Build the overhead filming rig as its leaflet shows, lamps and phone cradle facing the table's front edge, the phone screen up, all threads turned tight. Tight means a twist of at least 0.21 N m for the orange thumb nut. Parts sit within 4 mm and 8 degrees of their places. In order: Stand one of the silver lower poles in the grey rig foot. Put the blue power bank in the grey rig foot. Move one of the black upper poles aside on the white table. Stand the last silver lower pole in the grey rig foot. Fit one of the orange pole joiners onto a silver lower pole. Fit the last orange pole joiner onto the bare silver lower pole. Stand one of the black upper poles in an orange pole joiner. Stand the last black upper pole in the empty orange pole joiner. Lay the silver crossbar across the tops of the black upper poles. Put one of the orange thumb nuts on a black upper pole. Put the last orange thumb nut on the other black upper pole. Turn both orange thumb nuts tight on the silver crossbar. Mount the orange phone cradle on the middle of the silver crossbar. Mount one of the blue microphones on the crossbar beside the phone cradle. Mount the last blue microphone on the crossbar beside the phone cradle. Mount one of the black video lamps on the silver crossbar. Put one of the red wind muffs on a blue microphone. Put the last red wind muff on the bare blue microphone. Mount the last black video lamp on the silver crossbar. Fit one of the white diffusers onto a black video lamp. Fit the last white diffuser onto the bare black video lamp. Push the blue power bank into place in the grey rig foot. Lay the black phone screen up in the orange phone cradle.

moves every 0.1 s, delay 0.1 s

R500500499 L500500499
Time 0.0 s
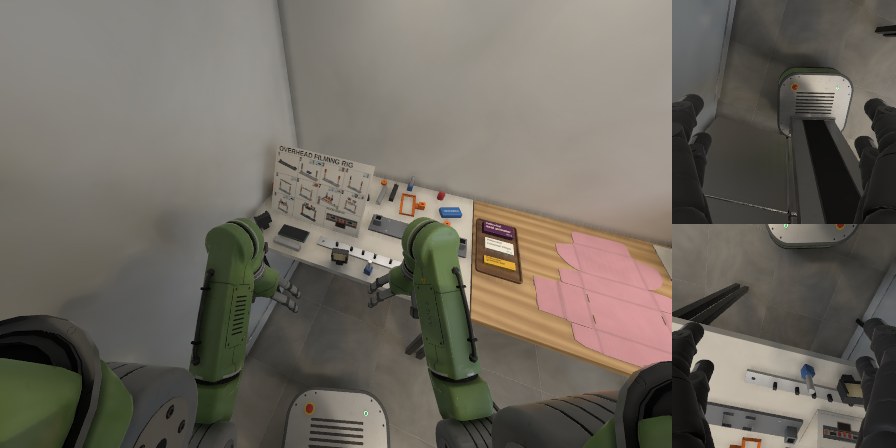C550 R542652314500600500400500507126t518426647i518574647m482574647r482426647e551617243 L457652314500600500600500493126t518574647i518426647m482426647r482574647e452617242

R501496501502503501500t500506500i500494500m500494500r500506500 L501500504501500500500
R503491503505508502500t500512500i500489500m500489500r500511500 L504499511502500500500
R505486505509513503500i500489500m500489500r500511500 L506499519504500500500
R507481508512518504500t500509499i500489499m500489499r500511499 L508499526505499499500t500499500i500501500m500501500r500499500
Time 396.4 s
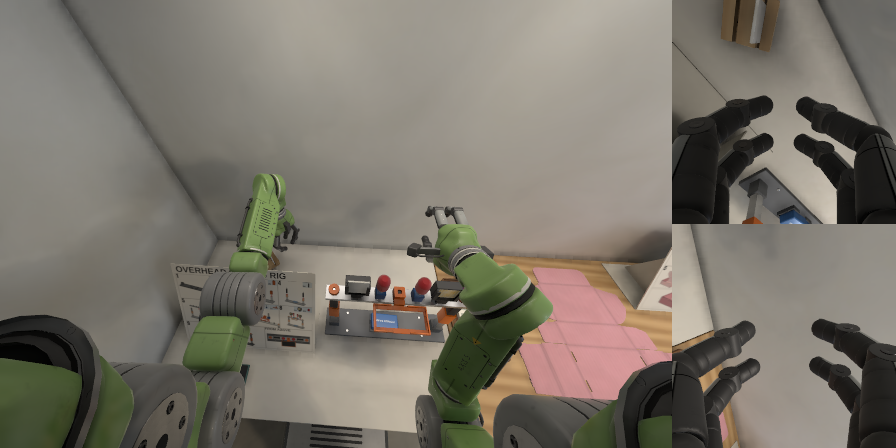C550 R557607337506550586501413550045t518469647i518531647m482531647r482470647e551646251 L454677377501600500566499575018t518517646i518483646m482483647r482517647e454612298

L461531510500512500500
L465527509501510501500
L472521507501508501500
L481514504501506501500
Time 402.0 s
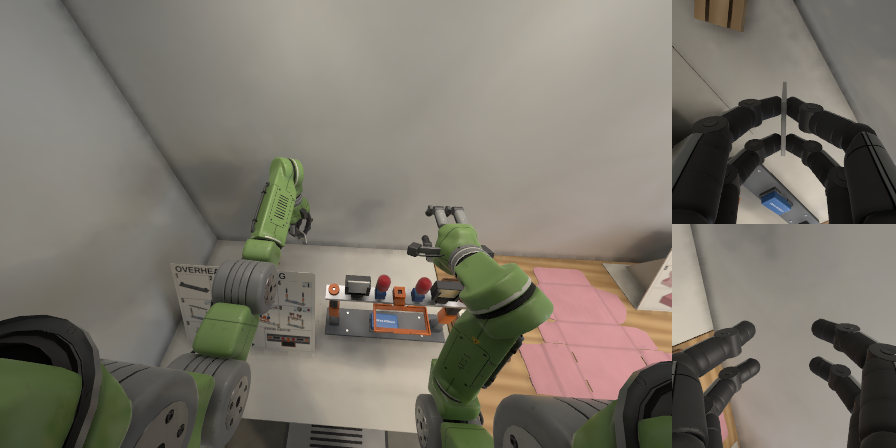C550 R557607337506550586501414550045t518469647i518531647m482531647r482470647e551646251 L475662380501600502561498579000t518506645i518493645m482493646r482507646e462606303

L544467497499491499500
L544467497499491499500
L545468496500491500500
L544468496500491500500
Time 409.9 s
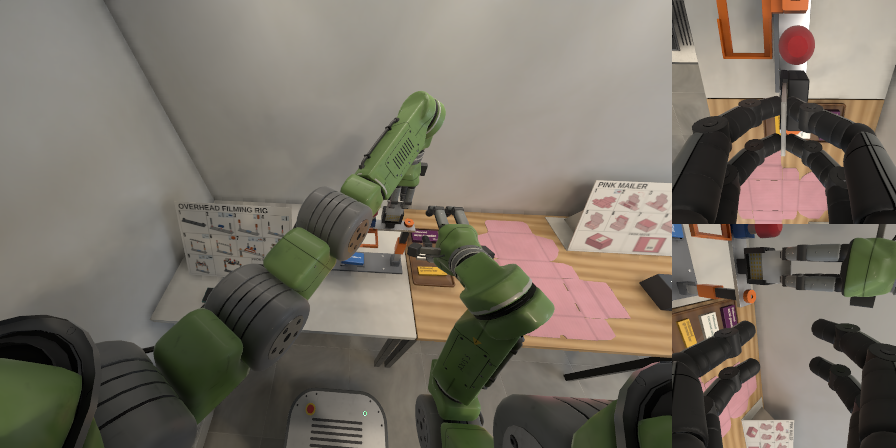C550 R557607337506550586501414550045t518469647i518531647m482531647r482470647e551646251 L545626376499600499509501600000t518506646i518493646m482493646r482507646e500577315

hold
hold
L498505498
L498510498
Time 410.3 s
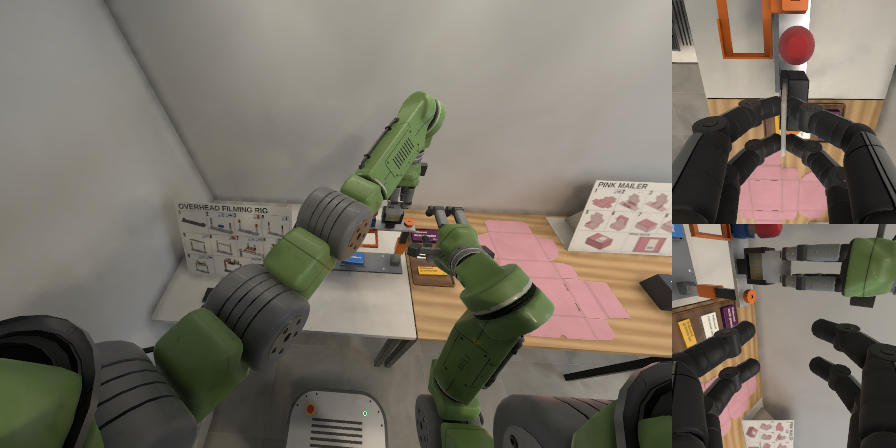C550 R557607337506550586501414550045t518469647i518531647m482531647r482470647e551646251 L545626376499600499509501600000t518506646i518493646m482493646r482507646e500577315

L498513499
L498513499
L498511498
L498507498t500483491i500526484m500528484r500472484
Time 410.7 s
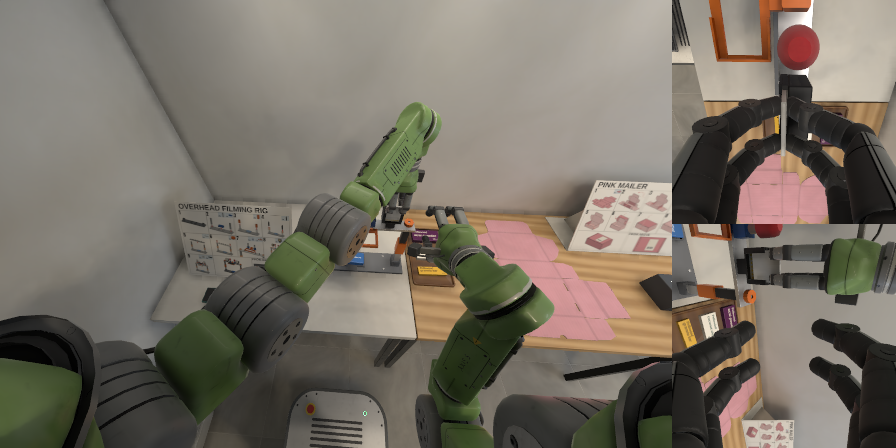C550 R557607337506550586501414550045t518469647i518531647m482531647r482470647e551646251 L545632376499600499509501600000t518506646i518493646m482493646r482507646e500581315

L499503498t500494498i500510496m500510496r500490496
Lt500501500i500499500m500499500r500501500
L498501498t500501500i500499500r500501500
L498502499t500502500i500499500m500499500r500502500
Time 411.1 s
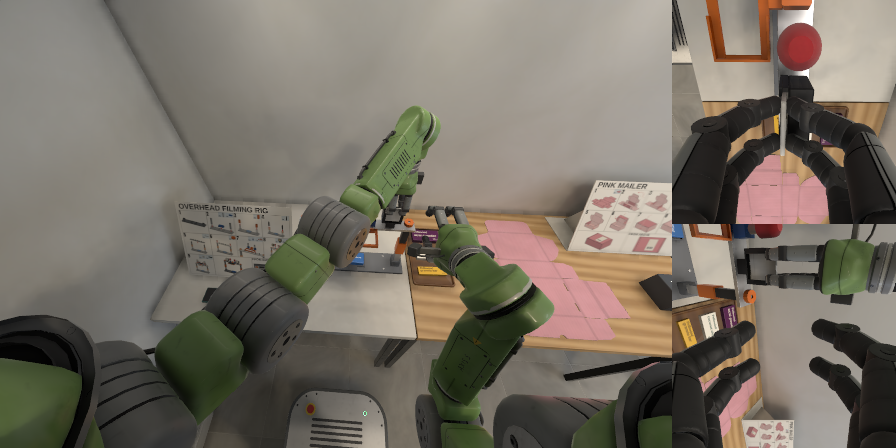C550 R557607337506550586501413550045t518469647i518531647m482531647r482470647e551646251 L545633376500600499509501600002t518508646i518490646m482491647r482508647e500582315

Lt500502499i500499499m500499499r500502500
Lt500506499i500495499m500494499r500508500
Lt500508500i500493500m500493499r500509500
Lr500510501
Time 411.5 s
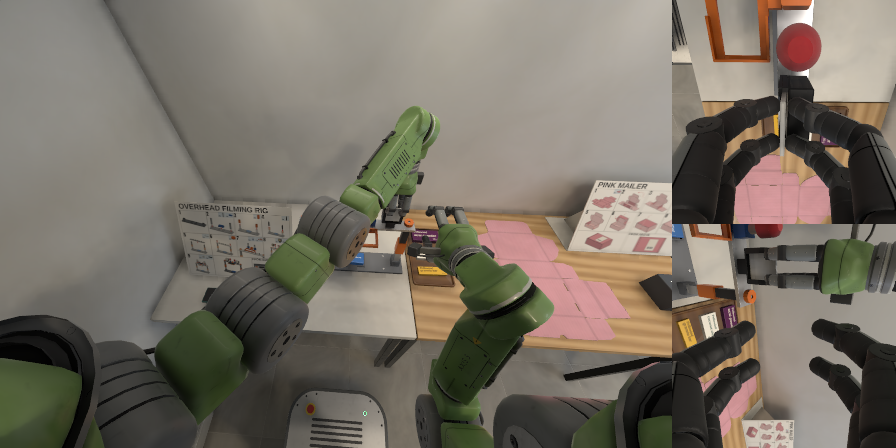C550 R557607337506550586501414550045t518469647i518531647m482531647r482470647e551646251 L545634376500600499509501600010t518513645i518487646m482487646r482511645e500582315

Lt500505502i500498501m500497501r500509502
L498499498t500502502r500505502
L498493498t500498499i500505498m500506498r500496499
L496485499t500496499i500507498m500509497r500492498
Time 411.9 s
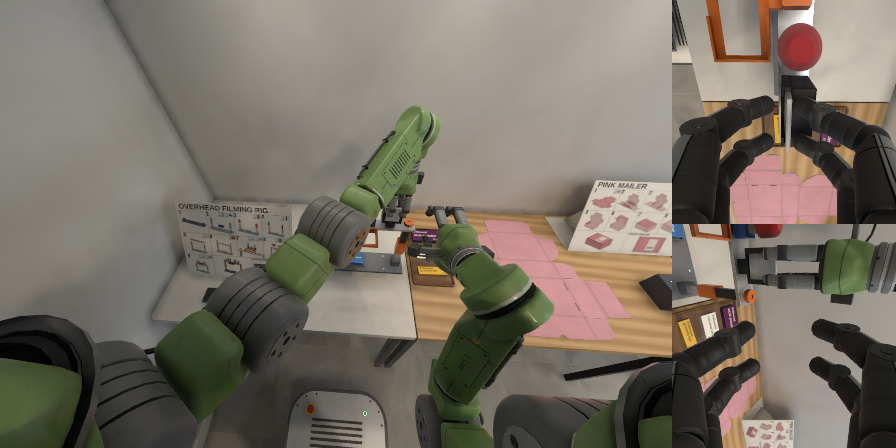C550 R557607337506550586501414550045t518469647i518531647m482531647r482470647e551646251 L545633376499600499509501600015t518516647i518485646m482484647r482517647e500582315

L487478499500503500500t500510503i500492503m500493503r500506503
L474478499500506500500t500539506i500462506m500461506r500538506
L459485498500509500500t500556501i500441502m500440502r500559502
L447490499500511500500t500547497i500449498m500448497r500551497
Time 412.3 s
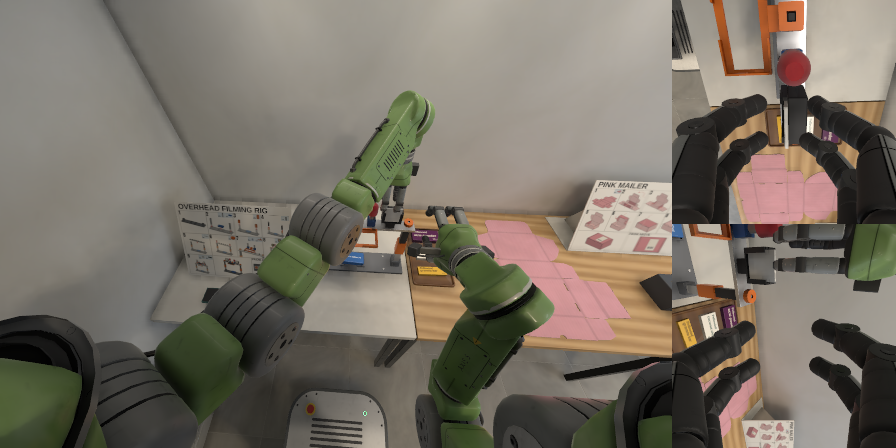C550 R557607337506550586501414550045t518469647i518531647m482531647r482470647e550646251 L535625376500600499517501599074t518548652i518457652m482457652r482543652e493581314

L442493499499512500500t500525495i500469494r500531494
L442494500499512500500t500510497
L443495500500513500500
L443494500500513501500i500498500
